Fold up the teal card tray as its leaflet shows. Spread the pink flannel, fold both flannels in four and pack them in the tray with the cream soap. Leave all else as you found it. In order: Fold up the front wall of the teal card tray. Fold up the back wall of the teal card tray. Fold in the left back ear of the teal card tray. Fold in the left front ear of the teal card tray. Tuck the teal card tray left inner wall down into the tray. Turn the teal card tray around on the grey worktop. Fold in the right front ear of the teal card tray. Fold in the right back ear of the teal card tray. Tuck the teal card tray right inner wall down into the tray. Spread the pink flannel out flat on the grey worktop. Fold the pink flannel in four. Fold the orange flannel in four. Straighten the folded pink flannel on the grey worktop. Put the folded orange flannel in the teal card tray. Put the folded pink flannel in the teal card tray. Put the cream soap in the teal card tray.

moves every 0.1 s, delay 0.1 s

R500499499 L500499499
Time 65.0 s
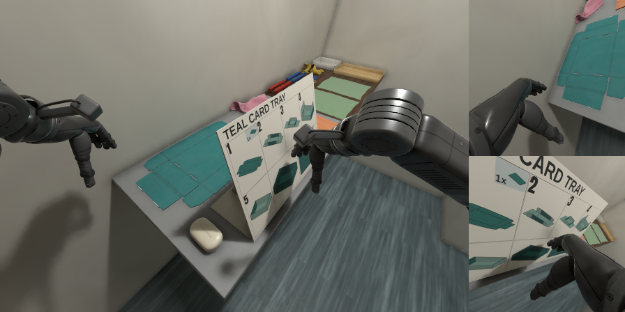C542 R544584331500600500487500599096t515488623i521606624m504606625r487607622l472604602e617567284 L427575326500600500513500401096t515512623i521394624m504394625r487393622l472396602e387581268 E492533

E490500
E466501
E432502
E398504
E375505
E367505
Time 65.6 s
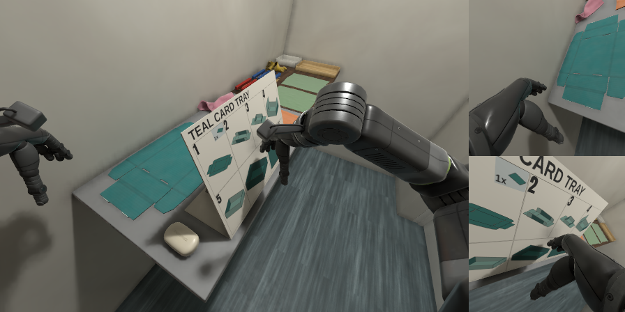C542 R522584338500600500466500594096t515488623i521606624m504606625r487607622l472604602e602567308 L409575309500600500534500406096t515512623i521394624m504394625r487393622l472396602e381581244 E480534

E378504
E405503
E442502
hold
hold
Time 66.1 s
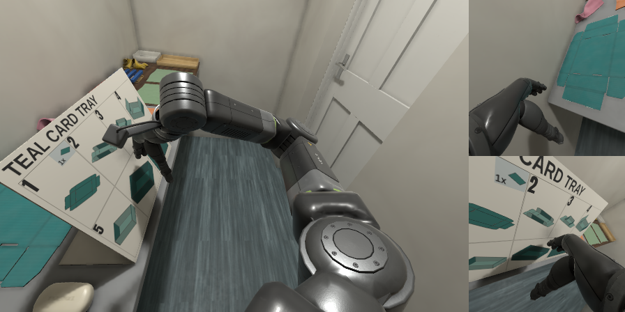C540 R458585333500600500420500561096t515488623i521606624m504606625r487607622l472604602e542568351 L380575246500600500580500440096t515512623i521394624m504394625r487393622l472396602e392582176 E447535

hold
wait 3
E502500
E513501
E534503
E562506
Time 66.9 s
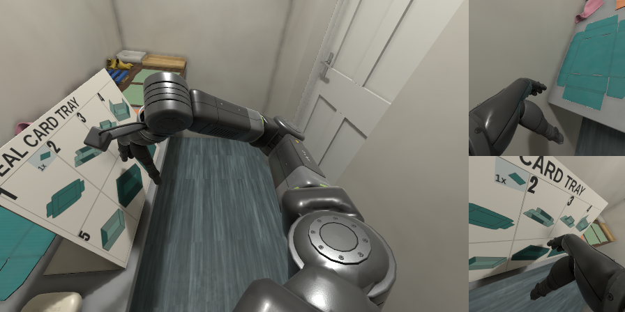C540 R456585332500600500419500559096t515488623i521606624m504606625r487607622l472604602e539568352 L379575243500600500581500441096t515512623i521394624m504394625r487393622l472396602e393582174 E446535

E592508
E619510
E642512
E660514
E673515
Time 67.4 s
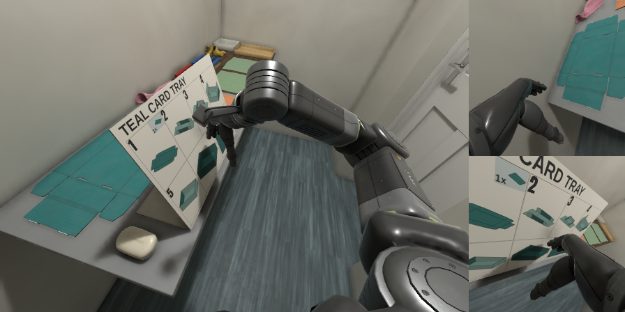C545 R506583341500600500454500589096t515488623i521606624m504606625r487607622l472604602e590566322 L398574296500600500547500411096t515512623i521394624m504394625r487393622l472396602e380580228 E472537

E679516
E679516
E672515
E658514
E638512
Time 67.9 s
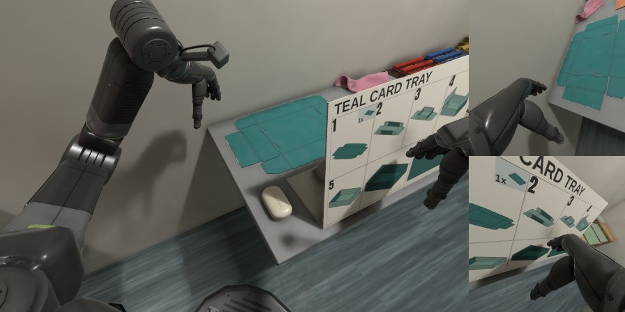C550 R592581294500600500541500591096t515488623i521606624m504606625r487607622l472604602e629564216 L490572351500600500460500409096t515512623i521394624m504394625r487393622l472396602e424579323 E524542

E614510
E586507
E554505
hold
hold
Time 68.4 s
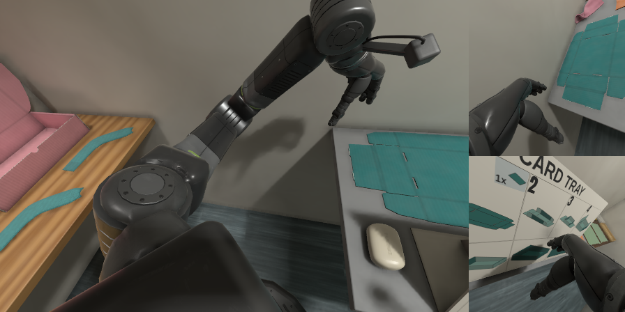C549 R612581233500600500584500554096t515488623i521606624m504606625r487607622l472604602e601565148 L558572337500600500416500446096t515512623i521394624m504394625r487393622l472396602e488579349 E558545

hold
hold
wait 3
R499496500 L499496499
R498489499e498497502 L498489499e499492498
R498481499500500499500e496492503 L498481499500500499500e497483496
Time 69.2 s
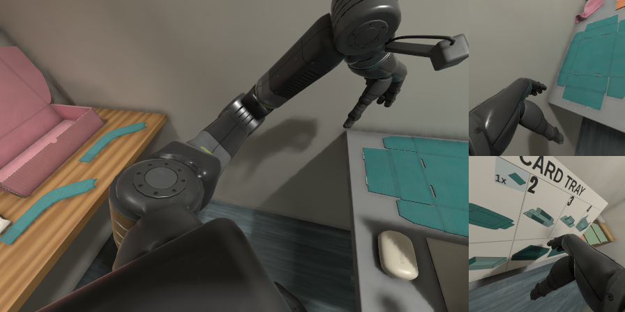C549 R612581229500600500586500551096t515488623i521606624m504606625r487607622l472604602e598565144 L562572335500600500414500449096t515512623i521394624m504394625r487393622l472396602e493579350 E560545

R498474499e494485503 L498473499e495476494
R498471499e495482504 L498471499e497473494
R499469500e495480504 L499470500e498472494
R500472500500500500500e495480504 L499472500e497473495
R500474501e495480502 L499474500e496474495
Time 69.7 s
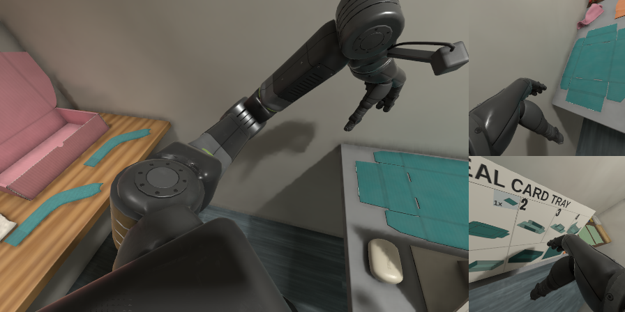C548 R617580232501600500586500551096t515488623i521606624m504606625r487607622l472604602e601569149 L567571337500600500414500449096t515512623i521394624m504394625r487393622l472396602e498579351 E560545

R499475500e495480501 L499476500e497475495
R499476500e495480501 L500476500e497476495
R499476500e495480501 L500476500e497476495
R499477500e495480501 L500476500e497476496
R500476500e496480502 L499476500e498476496
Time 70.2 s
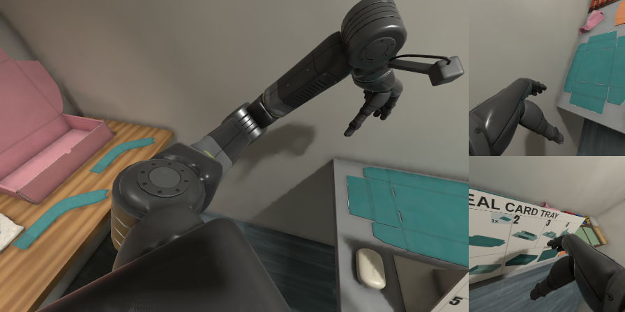C547 R623582235500600500586500550096t515488623i521606624m504606625r487607622l472604602e604572153 L573572340500600500414500449096t515512623i521394624m504394625r487393622l472396602e502580351 E560545

R500478500e496482502 L499478500e498478496
R499479500e496483502 L499480500e498479496
R499483499e495486501 L499483500e497482496
R499489499500500501500e496493502 L499489499e498488496
R499496500e498499503 L499496499500500500500
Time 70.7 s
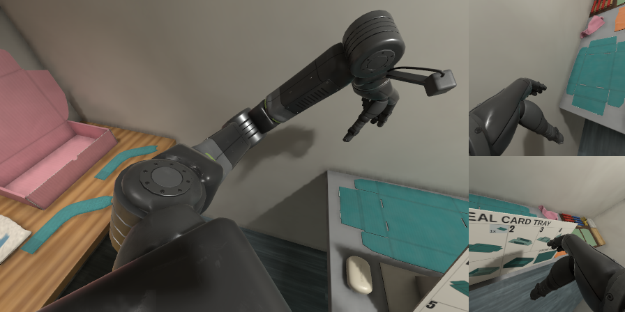C546 R626584237501600500586500550096t515488623i521606624m504606625r487607622l472604602e605575156 L577574343500600500414500449096t515512623i521394624m504394625r487393622l472396602e504581351 E560545

R499499500
hold
L499497500
hold
L500498499t500499500r500501500
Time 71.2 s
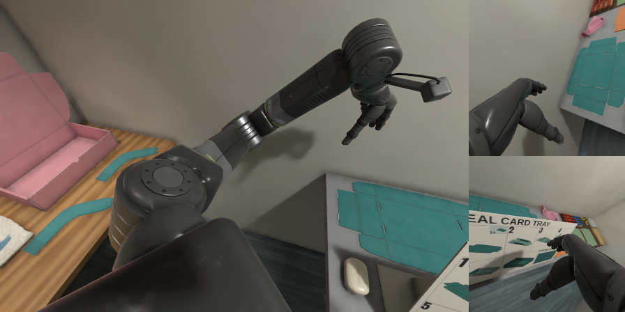C546 R627585237499600500586501550096t515488623i521606624m504606625r487607622l472604602e605577157 L577576343500600500414500449096t515512623i521394624m504394625r487393622l472396602e504582351 E560545

L506503496500501500500m500501500e500497501
L513509493500503500500t500498501i500502501m500502500r500502500l500501501e500494502
L523516488500506500500e500492503
L531522485500508500500t500498501i500503501m500503500r500502500l500502501e508497498
L536525483500508500500e515504492
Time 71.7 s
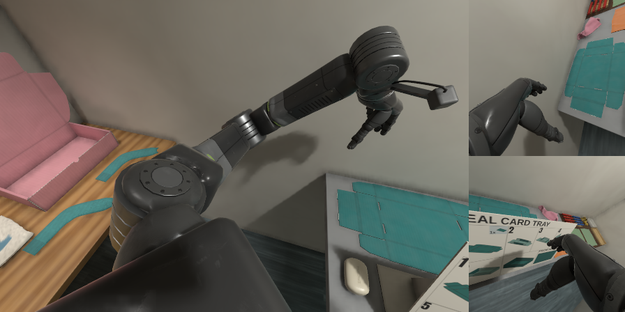C546 R627585237500600500586500550096t515488623i521606624m504606625r487607622l472604602e605577157 L582579341500600500412500453096t515510624i521396625m504395625r488395622l472397603e504580352 E560545

L537527482500508500500t500498501i500503501m500502500r500502500l500499500
L537526481500508499500t500496501r500502500l500501501
L537526481500509499500t500490502i500504501m500502500r500503500l500503502
L537526481500509499500t500499500i500502500m500503500l500502501
L537526482500509499500t500492501i500502500m500503500r500503500l500503501
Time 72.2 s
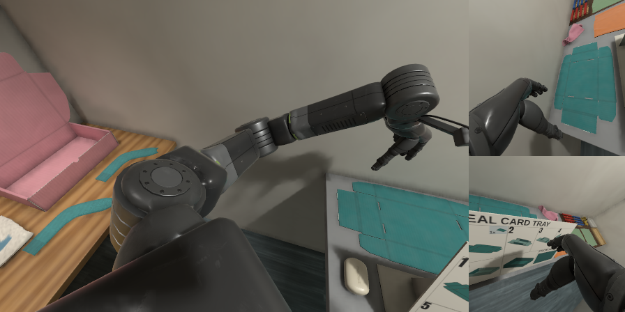C546 R627585237499600500586500550096t515488623i521606624m504606625r487607622l472604602e605577157 L600592332499600500406499466091t515505625i521400626m504398625r488398622l472399604e513583346 E560545

L536526482500508499500t500503499i500498499
L537526482500508499500t500499500i500501500r500503500l500501501
L537526482501508499500t500489501i500507501m500505500
L536526482501509499500t500500499i500503500m500503500r500502500
L530522485500507499500t500496500i500502500
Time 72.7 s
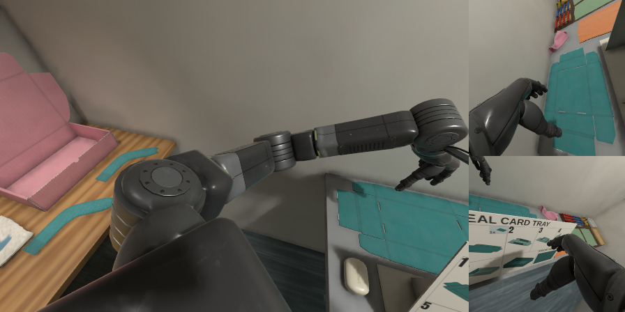C546 R627585237500600500586500550096t515488623i521606624m504606625r487607622l472604602e605577157 L619606324499600500402499479083t515500625i521403626m504402625r488402622l472403606e524586337 E560545

L522516489500505499500t500507498i500497499l500499500
L512508494500503499500t500504499i500499499l500501500
Ll500501500
hold
hold
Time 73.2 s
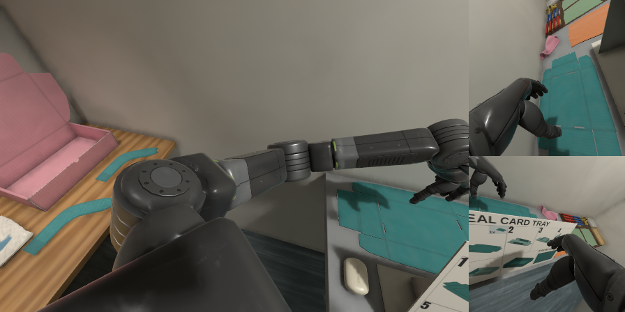C546 R627585237499600500586500550096t515488623i521606624m504606625r487607622l472604602e605577157 L629613319499600500401499487083t515502624i521404625m504404625r488403622l473406607e530587330 E560545

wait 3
L498498501
hold
hold
L499498500
hold
hold
E494501
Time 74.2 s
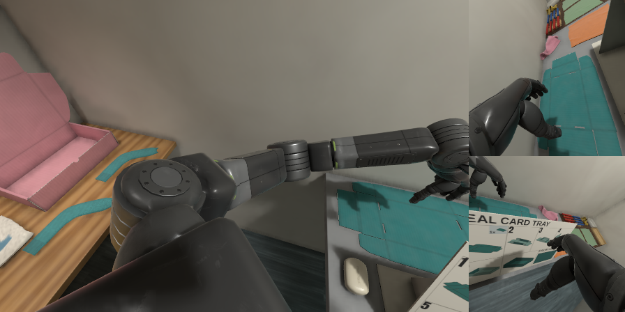C546 R627585237499600500586500550096t515488623i521606624m504606625r487607622l472604602e605577157 L629613319500600500401500487083t515502624i521404625m504404625r488403622l473407608e530587330 E560545

E473504
E440509
E405514
E380518
E370519
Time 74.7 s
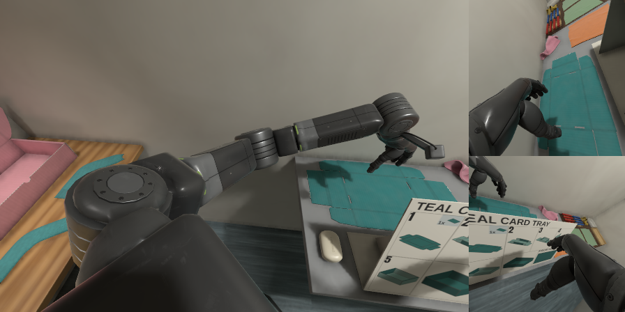C548 R621584268499600500571500570096t515488623i521606624m504606625r487607622l472604602e619576185 L603612348500600500407500463083t515502624i521404625m504404625r488403622l473407608e505586335 E546547

E378518
E402515
E439510
hold
hold
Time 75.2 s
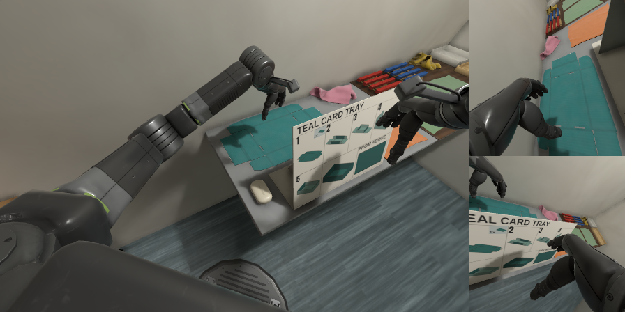C553 R585582326499600500526500597096t515488623i521606624m504606625r487607622l472604602e626574253 L529610385500600500438500421083t515502624i521404625m504404625r488403622l473407608e451584325 E515552

hold
hold
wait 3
B500508494
B500522484
B501537472
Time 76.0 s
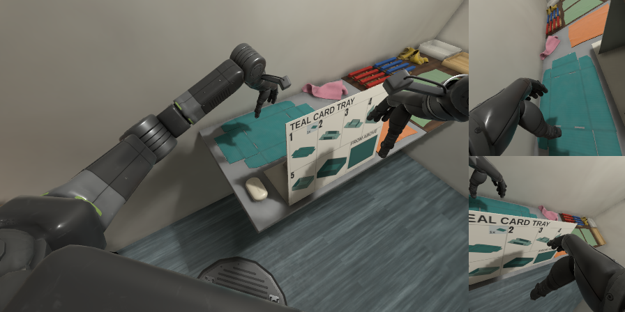C553 R583582328499600500524500597096t515488623i521606624m504606625r487607622l472604602e624574256 L525610386499600500440500420083t515502624i521404625m504404625r488403622l473407608e448584324 E514552

B502550463
B502558457
B502560456
B502558457
B502551461
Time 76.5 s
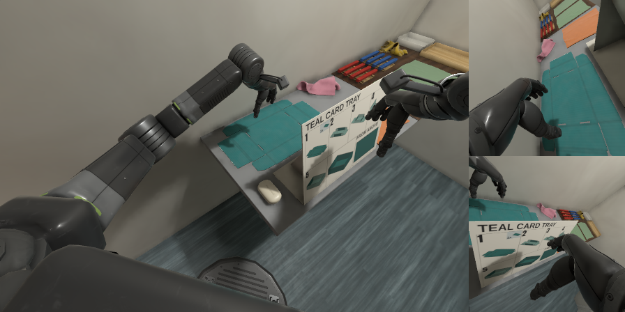C553 R582582328500600500524500597096t515488623i521606624m504606625r487607622l472604602e626574257 L525610386500600500440500420083t515502624i521404625m504404625r488403622l473407608e449584323 E514552

B502539470
B501525482
hold
hold
hold
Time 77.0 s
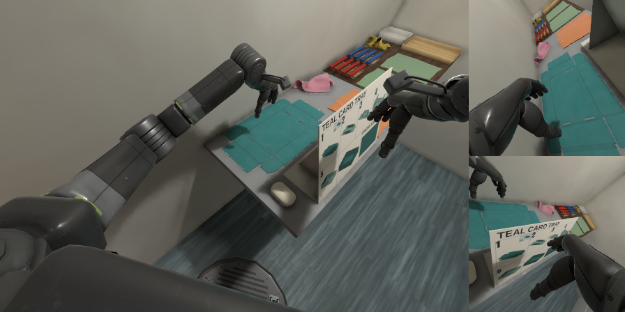C553 R584582327500600499524500597096t515488623i521606624m504606625r487607622l472604602e627574255 L526610386500600500440500420083t515502624i521404625m504404625r488403622l473407608e451584323 E514552

hold
hold
R496498501500500499500
R497498500
hold
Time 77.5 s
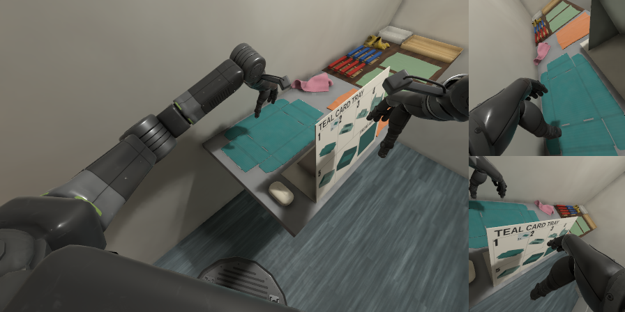C553 R583582328500600500524500597096t515488623i521606624m504606625r487607622l472604602e625574256 L525610386500600500440500420083t515502624i521404625m504404625r488403622l473407608e449584323 E514552

hold
hold
hold
R497503495502498501500t500501500i500499500m500499500r500499500l500499500 L500505502
R496509491505495503500t500502501i500498501m500497500r500497500l500498501 L501513505500501500500
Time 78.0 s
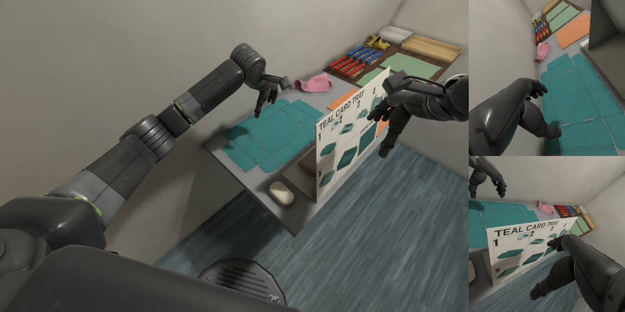C553 R583582328500600500524500597096t515488623i521606624m504606625r487607622l472604602e625574256 L525610386500600500440500420083t515502624i521404625m504404625r488403622l473407608e449584323 E514552

R494516484508492505500t500505502i500497501m500498500 L503523508
R493520480509490507500t500504501i500496501m500498500r500498500 L504527510
R491522478510488508500t500505501r500497500l500498501 L505529511501502500500
R491523478511488508500t500511502i500495501m500498500r500495500l500496502 L504528511
R489524478512488508500t500503500i500497500m500495500l500499501 L503528509500502499500
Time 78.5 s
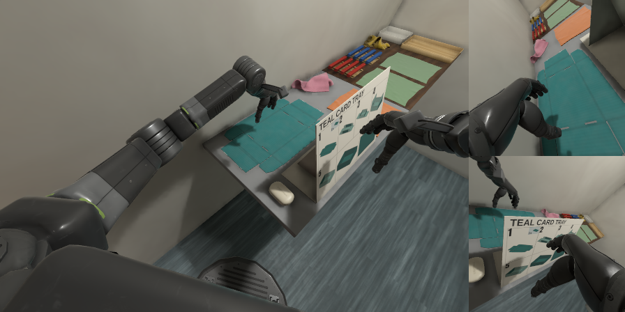C553 R580590321491599511511490599094t515493624i521601626m504604625r488603622l472602603e630578238 L527621390499600500439499421083t515502624i521404625m504404625r488403622l473407608e453586322 E514552

R488525478512489507500t500501500i500496500m500495500r500495500l500498501 L502527508500501499500
R486525478512489507500m500495500l501497502 L502525507500502499500
R484527478512489506500t500502499i500497499m500495500r500495500 L502523507
R480528478513488506500t500505500i500497500m500495500r500496500l500495502 L502522505501502500500
R475530478513488506500t500506499i500496500m500495500r500495500l500498501 L501522504
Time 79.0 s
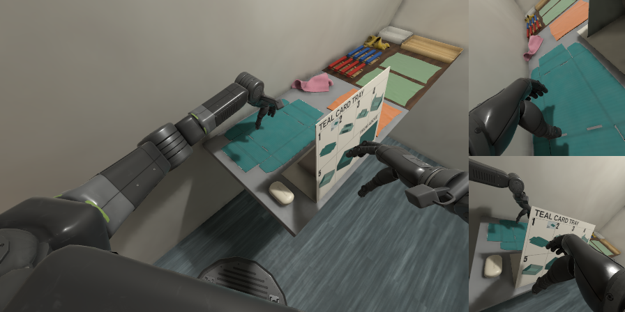C553 R574603312476593527495471595084t515497626i521595626m504597625r488596622l472598606e634568212 L529634395500600499436499423083t515502624i521404625m504404625r488403622l473407608e459588321 E514552

R469530479513489505500t500491499i500495500m500495500r500495500l500495502 L500521503
R466530480513491503500m500495500r500495500l500493502 L499520502
R464529484512493502500i500496500m500495500r500495500 L500518501
R463529487512494500500i500495500m500495500r500495500l500494501 L500515500
R462527492511496499500i500495500m500495500r500495500l500496500 L499511500
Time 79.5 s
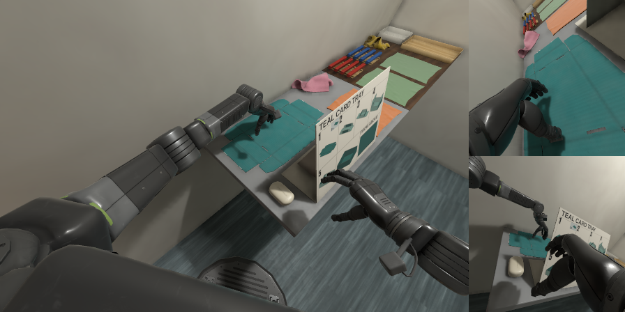C553 R560617302464584541482450585082t515492624i521589625m504589625r488588622l472589609e630577202 L530645396500600500435500424083t515502624i521404625m504404625r488403622l473407608e463589319 E514552

R461527495510497499500i500495500m500495500r500495500l500495500 L499508500
R460525499510497499500i500495500m500495500r500495500l500496500 L499505500
R460526501509497498500i500495500m500495500r500495500l500495500 L500503500
R459526504509498497500i500495500m500495500r500495500 L499502500
R459524507508498497500i500495500m500495500r500495500l500495500 L499502500
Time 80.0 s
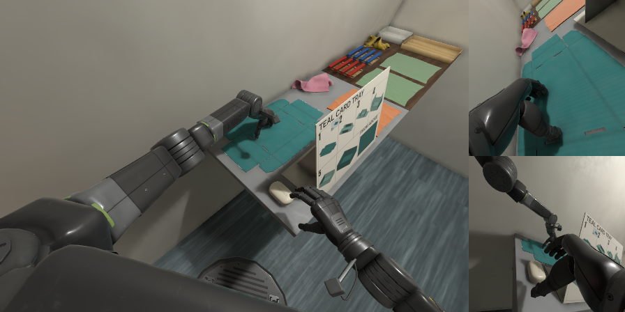C553 R543629301462576552477437575076t515491624i521582625m504582625r488581622l472582609e612604195 L530649397500600500435500424083t515502624i521404625m504404625r488403622l473407608e466589319 E514552

R459524508508499497500i500495500m500495500r500496500
R460523510507499498500i500495500m500495500r500495500l500495500
R460524510507499498500i500495500m500495500r500496500
R461522511507499497500t500509502m500499500r500496500l500496500
R468518509505499497500t500525503i500491498m500496499
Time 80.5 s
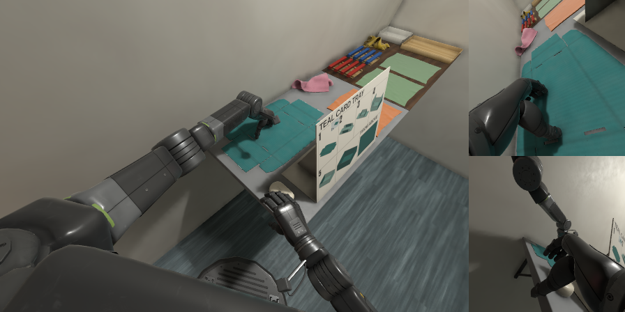C553 R522642306465570562472428564067t515491624i521573625m504574625r488573622l472575609e589622196 L530650397500600500435500424083t515502624i521404625m504404625r488403622l473407608e466590319 E514552

R475514507504499498500t500505500i500498500m500497500
R487507504t500503498
Rt500500498
Rt500507499
Rt500512500
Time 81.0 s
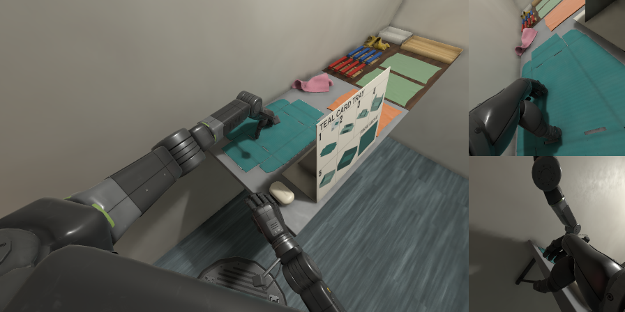C553 R512648309466567566469426559051t515504625i521570625m504570625r488571622l472572609e576627197 L530650397500600500435500424083t515502624i521404625m504404625r488403622l473407608e466590319 E514552

Rt500514500
Rt500511500i500499500
Rt501519497i500491498m500495499
Rt500502500i500501500m499500500 L500500500
Rt500505500i500499500m500499500
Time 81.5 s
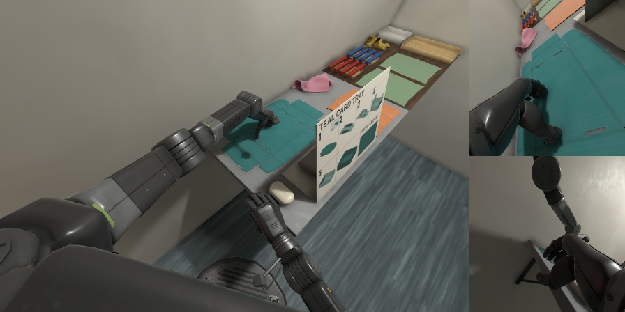C553 R512648309466567566469426559031t516522624i521568625m504569625r488571622l472572609e576627197 L530650397500600500435500424083t515502624i521404625m504404625r488403622l473407608e466590319 E514552

Rt499497501i500505501m500503500
Lm499500501
Rm500501500
hold
L500501500
L499502500
L499503500m500499500
hold
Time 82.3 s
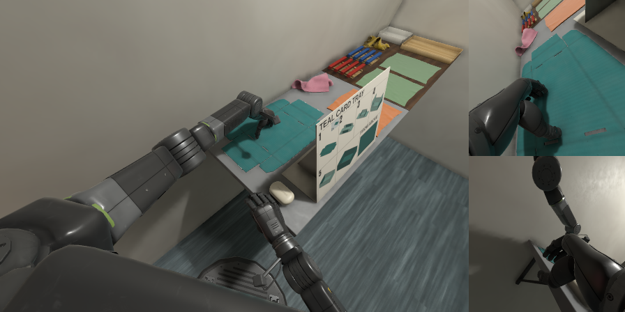C553 R512648309466567566469426559030t515524624i521570625m504570625r488571622l472572609e576627197 L530650397500600501435501424083t515502624i521404625m504405626r488403622l473407608e467589319 E514552

L499504499
Lm500498500
L499503499
hold
Lm500498500
L499503499
L495503496499501500500
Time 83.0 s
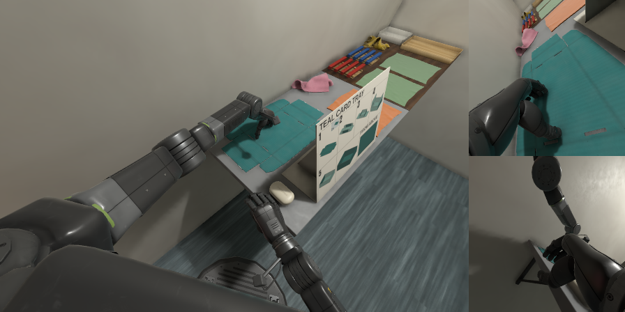C553 R512648309466567566469426559030t515524624i521570625m504570625r488571622l472572609e576627197 L530650397500600501435501424083t515502624i521404625m504405625r488403622l473407608e467590319 E514552

L490503491m500497500
L483503485m501498501
L479503480t499501500m501500501
L476503478m500502501e459519493
L475503477t499504500e460516492
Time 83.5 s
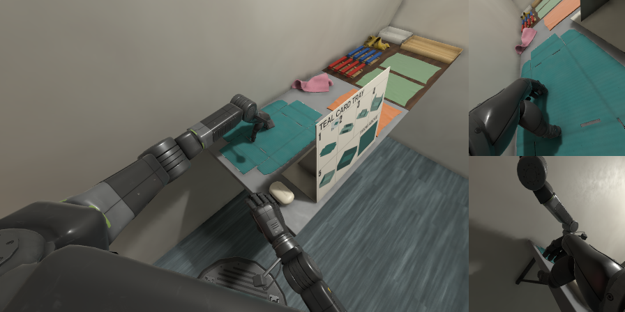C553 R512648309466567566469426559030t515524624i521570625m504570625r488571622l472572609e576627197 L525650391501600501435501424082t515499625i521404625m504401625r488403622l473407608e456596317 E514552

L475503477m500503500e462514491
L475503477t499504500
L476503477t500501500i500501500m500501500
L476503477t500494501i500504501
L477503478t501487501i500506501m500502500
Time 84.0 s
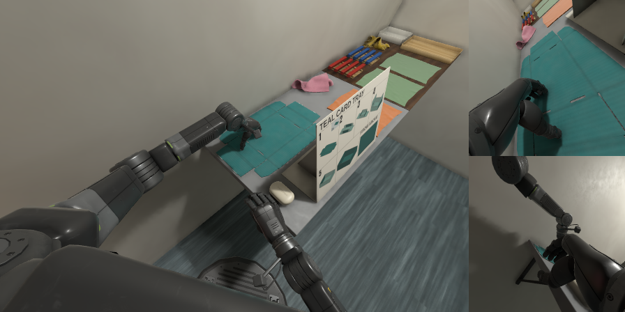C553 R512648309466567566469426559030t515524624i521570625m504570625r488571622l472572609e576627197 L514650381501600501435501424086t514503625i521405625m504401625r488403622l473407608e439602313 E514552

L476504478t501482501i500509501m500504500
L476505477t500489500i500506501m500504500
L475505477t499517498i500494499m500501500
L475505477t498526498
L476504477t499528497i500491499
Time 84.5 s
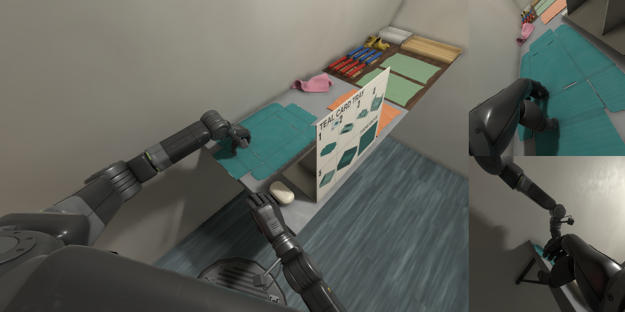C553 R512648309466567566469426559030t515524624i521570625m504570625r488571622l472572609e576627197 L503650371501600501435501424067t516489626i521409626m504405625r488403622l473406607e425605307 E514552

L477503477t499521496i500497500m500499500
L477503478t500515496
L476503478t500508498i500501500
L477503479t500494502
L481503482t500490503
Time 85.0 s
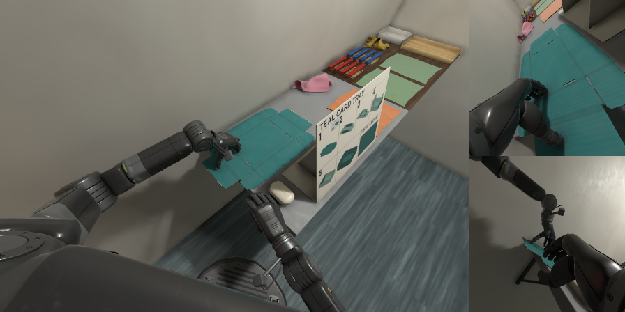C553 R512648309466567566469426559030t515524624i521570625m504570625r488571622l472572609e576627197 L492650360501600501435502424096t515514622i521404626m504401625r488403622l473406607e412606299 E514552

L486502486t500490502m500504501
Lt500493501
L497502497t500494500m499505501
L500502499
Lt500497500i500501500m499506500
Lm500507500
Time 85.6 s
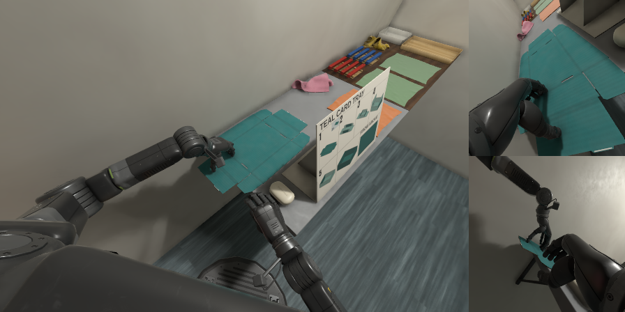C553 R512648309466567566469426559030t515524624i521570625m504570625r488571622l472572609e576627197 L487650356501600501435502424084t515501624i521404625m504401625r488403622l473406607e405605295 E514552

hold
L500500500t500500501
L501498501m500507500
L504494504t500501500
L509490507
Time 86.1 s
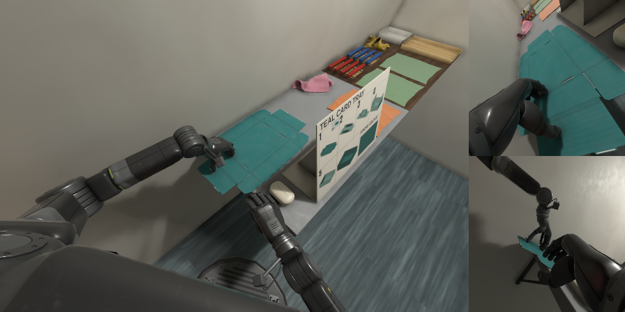C553 R512648309466567566469426559030t515524624i521570625m504570625r488571622l472572609e576627197 L487650356501600501435501424081t515501625i521405625m504406625r488403622l473406607e405605295 E514552

L513489511t500501499m500497500
L517493515t500501500m500496500e517498515
L522497520m500496500
L528498525
L534498530
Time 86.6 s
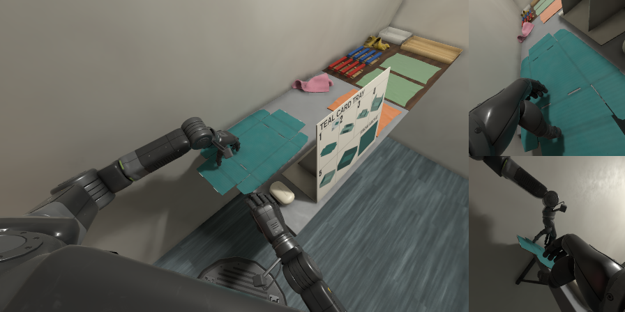C553 R512648309466567566469426559030t515524624i521570625m504570625r488571622l472572609e576627197 L494647361500600500435500424082t515502624i521405625m504405625r488403622l473406607e412604301 E514552

L538498534m500499500
L538499535
L536499534
L533499531
L529498526
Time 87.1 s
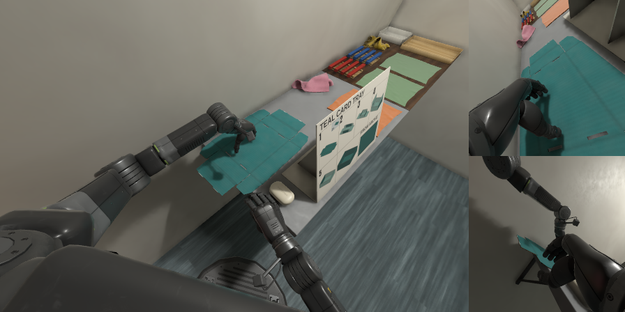C553 R512648309466567566469426559030t515524624i521570625m504570625r488571622l472572609e576627197 L510646377500600500435500424083t515502625i521405625m504404625r488403622l473405607e433603311 E514552

L523500520
L518501515
L512504511
L509505508
L505506505
